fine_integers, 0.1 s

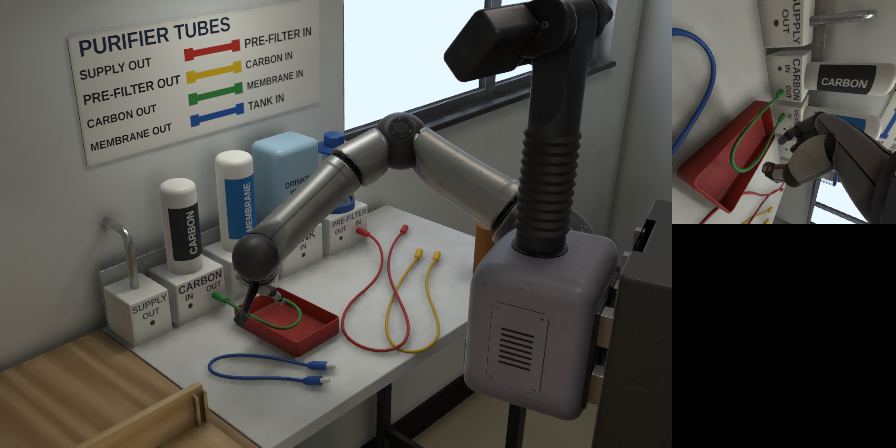R 518 -75 100, -19 -60 -78, 95 -30 0, 19, tips 13 17 104, 13 61 105, 5 37 62, -9 34 55. Base. Camera -151 869 767, 45 -79 -42, -87 -49 -1
51822,-7476,9979,21306,15655,-7519,1896,1269,1737,10386,1295,6096,10513,536,3690,6190,-860,3380,5527,0,0,0

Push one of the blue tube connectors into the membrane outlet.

49285,-5062,9713,24507,11714,-8755,1945,1284,1732,10388,1293,6076,10513,535,3719,6137,-862,3379,5536,19,0,-1
